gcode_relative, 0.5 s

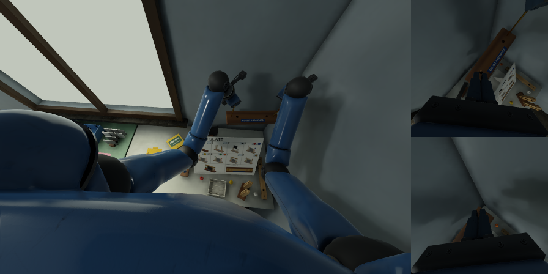R 682 -222 475, 58 -21 -79, -44 -89 -9, 6. L 607 15 471, 47 -35 -81, -72 -69 -12, 6. Base. Camera 96 19 974, 48 14 -87, 29 -96 0

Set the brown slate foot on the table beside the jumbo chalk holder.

T1 G91 G1 X0.0 Y0.0 Z0.0 A0.0 B0.0 C0.0 S0.0
T2 G91 G1 X0.0 Y0.0 Z0.0 A0.0 B0.0 C0.0 S0.0
M100 (base) -9.8 11.8 0.9
